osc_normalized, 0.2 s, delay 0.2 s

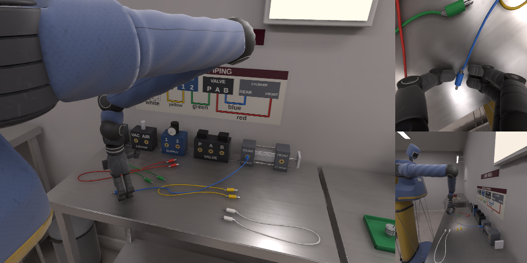R 557 -60 2, 0 -1 -100, -69 -72 1, 22, tips 0 -23 158, 15 22 160, -15 22 159. Base. Camera -143 -530 636, 88 23 -43, 25 -97 1

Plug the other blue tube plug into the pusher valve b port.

[0.000, 0.000, 0.000, 0.000, 0.000, 0.000, 0.82, 0.000, 0.014, 0.001, 0.000, -0.016, 0.002, 0.000, -0.013, 0.000, 0.000, 0.000, 0.000]
